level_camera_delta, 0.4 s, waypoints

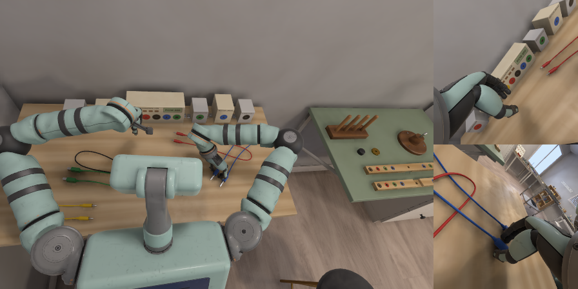R 160 841 447, 0 100 1, 84 0 -55, 26, tips 13 20 104, 18 59 105, 4 58 105. L -144 694 510, 0 100 0, -2 0 -100, 25, tips 13 -20 105, 18 -59 105, 4 -58 105. Base. Camera 1653, 16 81 56, 98 -19 0

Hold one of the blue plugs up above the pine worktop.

R500501501500500501488t500506500i500494500m500493500 L500500500500500500499t500500500i500501500m500500500 B500500500
